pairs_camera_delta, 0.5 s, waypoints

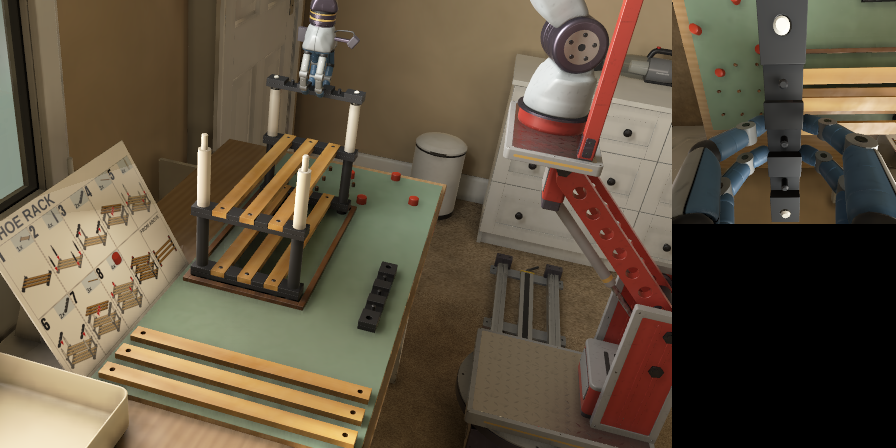R -48 -324 1653, -11 86 50, -25 46 -85, 30, tips 19 -23 146, 18 23 146, -18 23 146, -18 -23 146. Base. Camera 855, 11 -87 -49

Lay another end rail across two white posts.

position x=-1 y=+7 z=+4 grip=-14 thumb thumb_x=+0 thumb_y=+5 thumb_z=-1 index index_x=+0 index_y=-7 index_z=-2 middle middle_x=+0 middle_y=-8 middle_z=-2 ring ring_x=+0 ring_y=+7 ring_z=-2 | base forward=+0 left=+0 turn_left=+0.0
